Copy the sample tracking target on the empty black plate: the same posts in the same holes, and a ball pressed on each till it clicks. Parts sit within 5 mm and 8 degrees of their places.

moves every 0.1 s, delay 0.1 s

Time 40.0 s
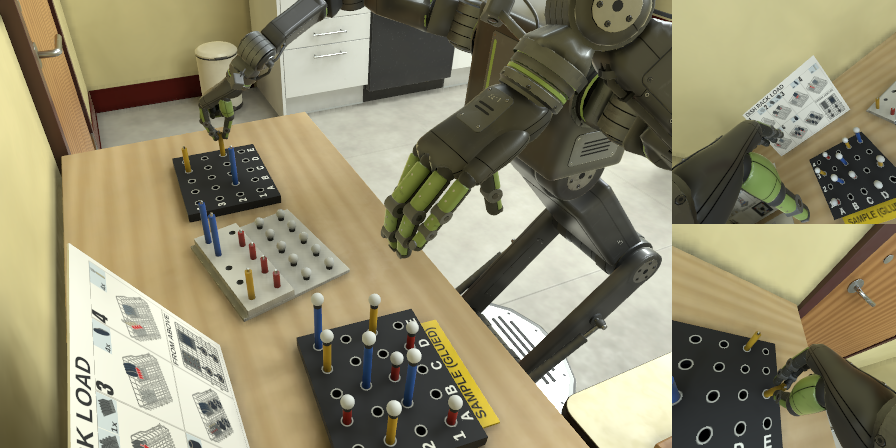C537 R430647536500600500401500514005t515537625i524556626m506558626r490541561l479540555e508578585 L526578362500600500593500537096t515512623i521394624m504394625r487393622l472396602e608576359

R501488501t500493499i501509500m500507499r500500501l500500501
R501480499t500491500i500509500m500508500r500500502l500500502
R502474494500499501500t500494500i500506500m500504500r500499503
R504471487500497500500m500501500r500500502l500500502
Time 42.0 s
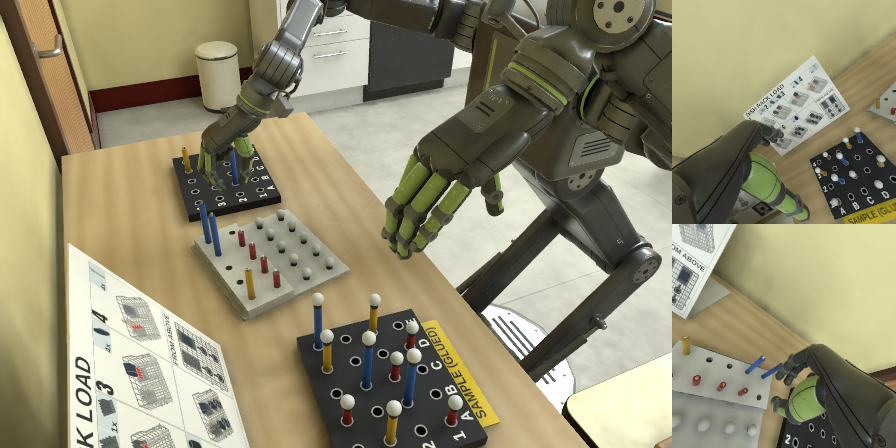C537 R451630456500600500406500466023t515528625i524566626m506566625r490540566l479539560e494569540 L526578361500600500593500537096t515512623i521394624m504394625r487393622l472396602e608576359

R514499450500491500500
R514501451500492500500
R514503451499493501500
R514507452499493501500
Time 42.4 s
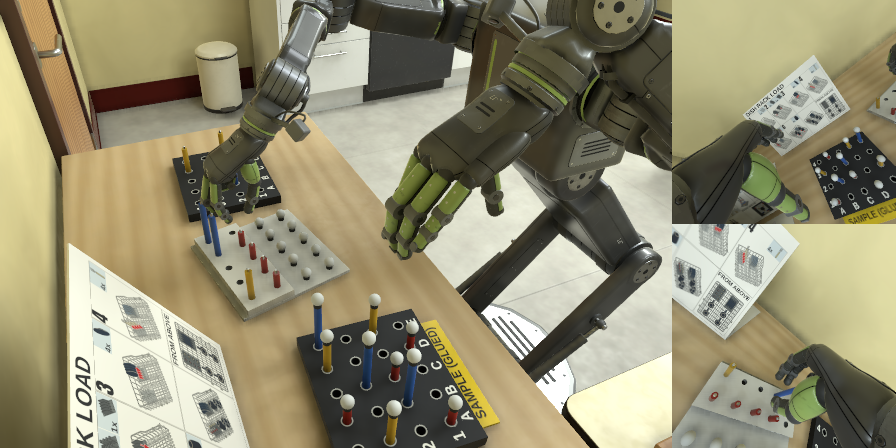C537 R458631431500600500412500453023t515528625i524566626m506566625r490540566l479539560e497572517 L526578361500600500593500537096t515512623i521394624m504394625r487393622l472396602e608576359

R512513459499494500500
R510517468499496500500
R506516482499497501500
R503513493
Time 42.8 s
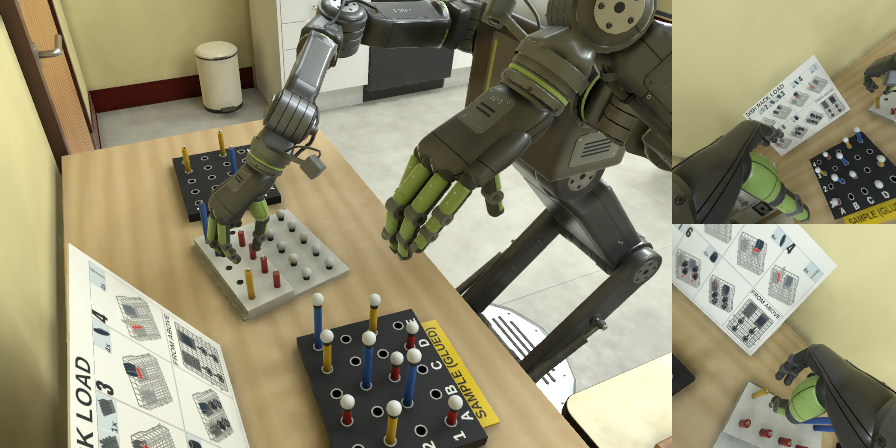C537 R462637416500600500415500447023t515528625i524566626m506566625r490540566l479539560e501578504 L526578361500600500593500537096t515512623i521394624m504394625r487393622l472396602e608576359

R500509500
R500504502
R500501502500500500500
hold
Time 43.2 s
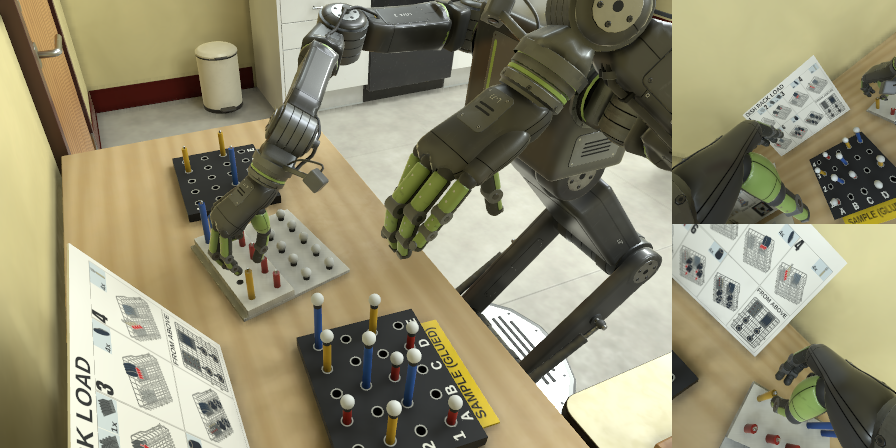C537 R462640416500600500415500447023t515528625i524566626m506566625r490540566l479539560e501580504 L526578362500600500593500537096t515512623i521394624m504394625r487393622l472396602e608576359

hold
hold
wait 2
R501499503
hold
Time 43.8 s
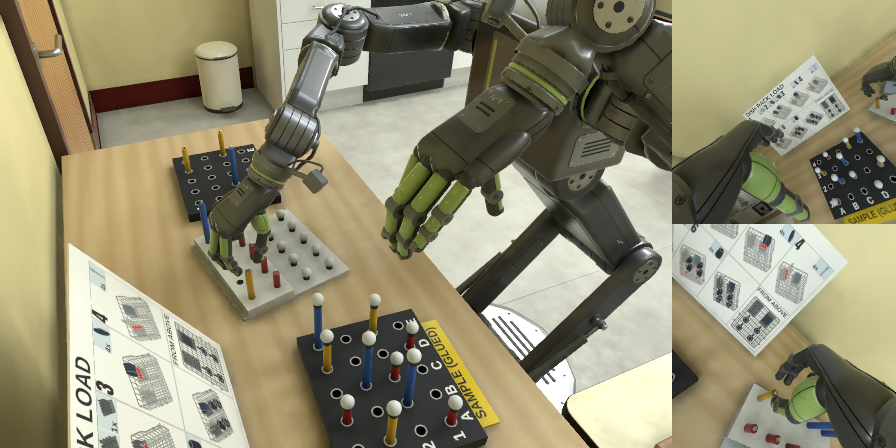C537 R462640416500600500415500447023t515528625i524566626m506566625r490540566l479539560e501580504 L526578361500600500593500537096t515512623i521394624m504394625r487393622l472396602e608576359

hold
R500498502
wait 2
R502504502t500506500i500493500m500496501
R503509503
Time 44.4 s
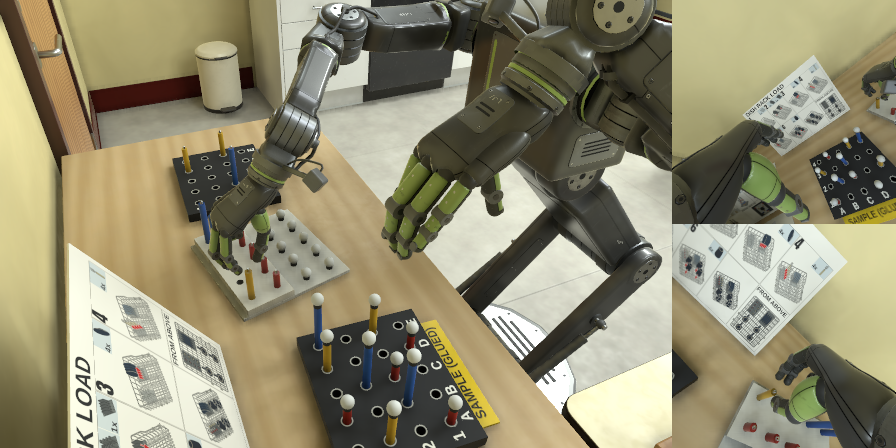C537 R462640416500600500415500447023t515528625i524566626m506566625r490540566l479539560e501580504 L526578361500600500593500537096t515512623i521394624m504394625r487393622l472396602e608576359

R503511503t500506500i500493499m500495500
R502510502t500505499i500493499m500494499
R501508501t500505500i500494500m500494500
R501505501t500505500m500495500
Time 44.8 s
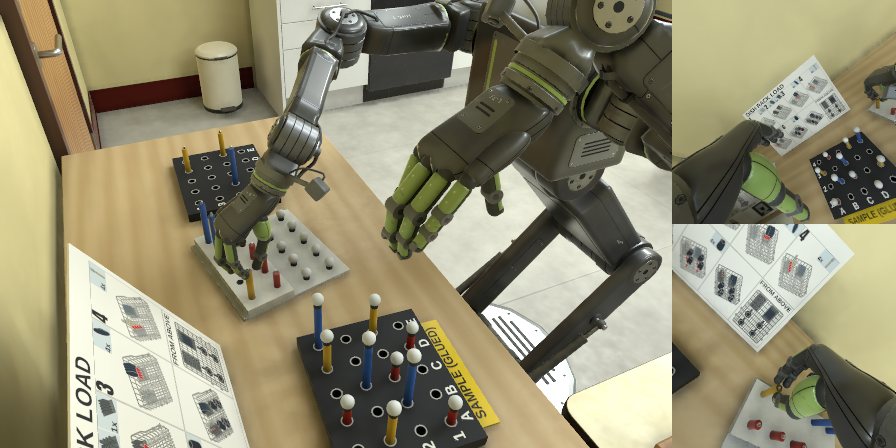C537 R462645417500600500415500447007t515535624i524556625m506559625r490540566l479539560e501582504 L526578361500600500593500537096t515512623i521394624m504394625r487393622l472396602e608576359

R501503501t500499500i499496500m501500500
Rt501503498i499498498m500499498r500500499l500500499
Rt501504498i499499499r500500498l500500498
R500498502t501507498i500498499m500496499r500500497l500500497
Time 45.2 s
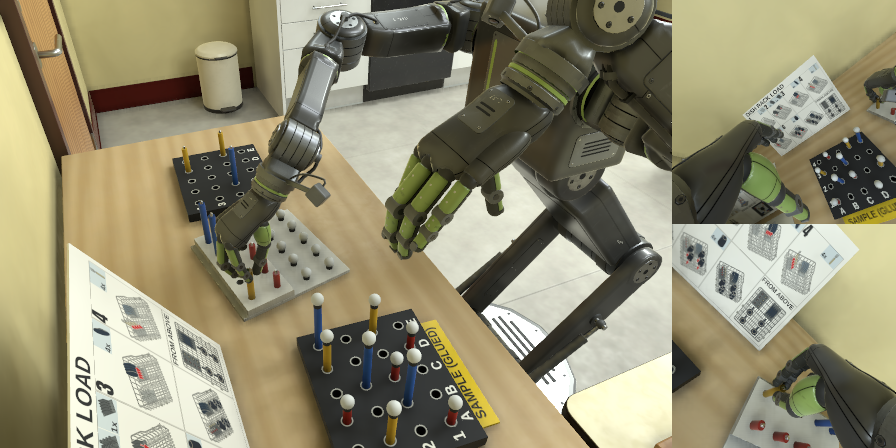C537 R462647417500600500415500447005t515536624i524553625m506558625r490540565l479539559e501583504 L526578361500600500593500537096t515512623i521394624m504394625r487393622l472396602e608576359

R500489501r500500497
R500478502t500505499l500501498
R499466506500501500500i499497499r500501498
R497459512
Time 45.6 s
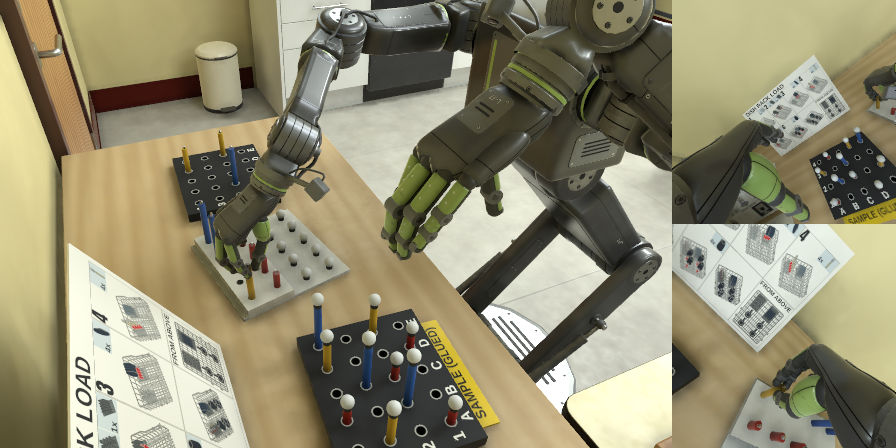C537 R462641417500600500415500447004t515537624i524553625m507557626r490540562l479540556e500579505 L526578361500600500593500537096t515512623i521394624m504394625r487393622l472396602e608576359

R493463523500502500500e495477518
R489473534500502500500e493479529
R485486544500503500500
R483497549500503500500
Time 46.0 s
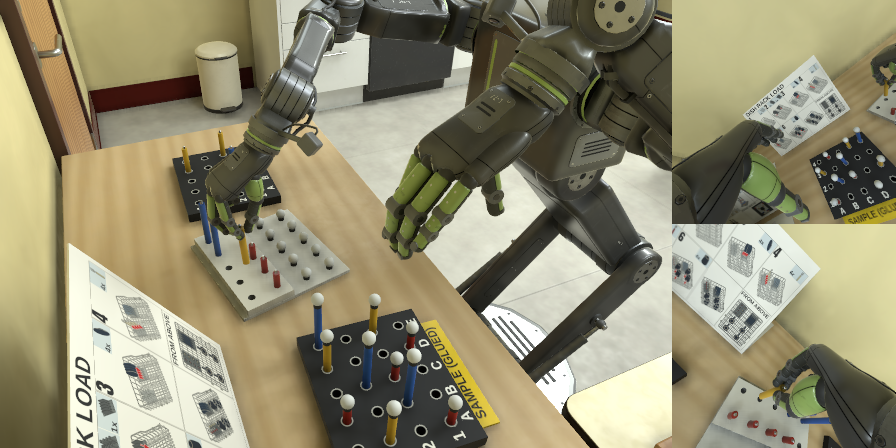C537 R459628428499600500414499449004t515536624i524553625m507557626r490541561l479540556e497570518 L526578361500600500593500537096t515512623i521394624m504394625r487393622l472396602e608576359

R482504551500503500500
R482506551500504499500
R483507551500504499500
R483507552500504500500
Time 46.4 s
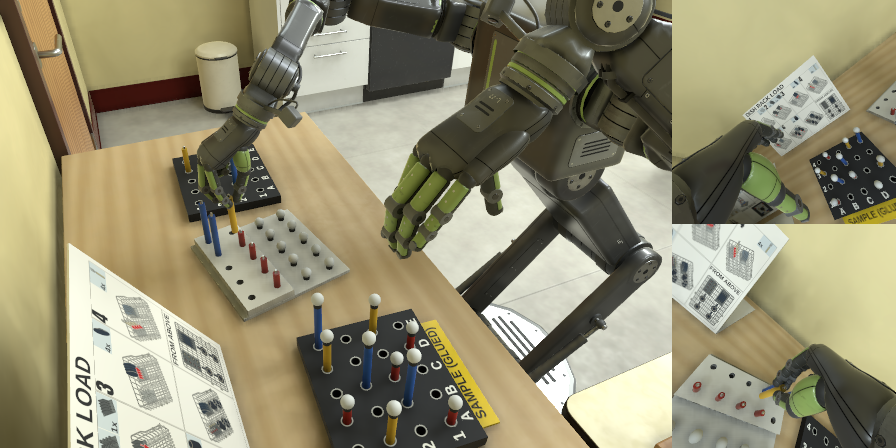C537 R450630449500600500411500454004t515536624i524553625m507557626r490541561l479540556e494570536 L526578361500600500593500537096t515512623i521394624m504394625r487393622l472396602e608576359

R483507552500503500500
R482507551500503500500
R483508551501503500500
R483509550501503500500
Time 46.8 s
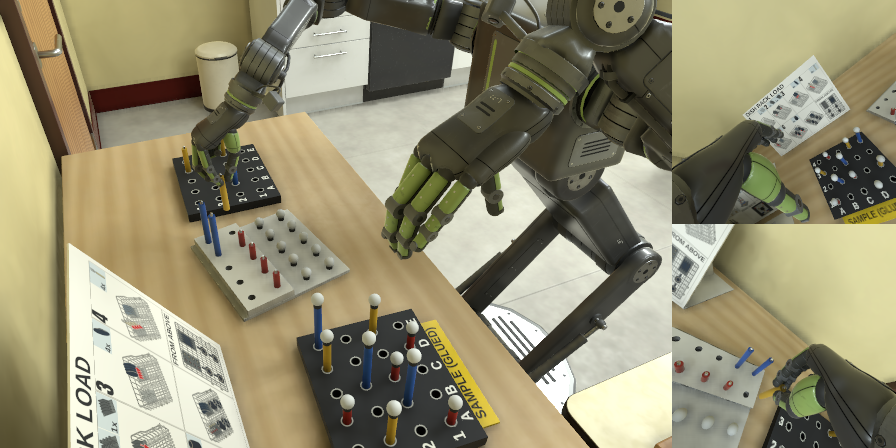C537 R443633471500600500409500459004t515536624i524553625m507557626r490541561l479540556e495573554 L526578361500600500593500537096t515512623i521394624m504394625r487393622l472396602e608576359

R484510546500503500500
R487512540
R492512526500501500500
R497511513e501504505
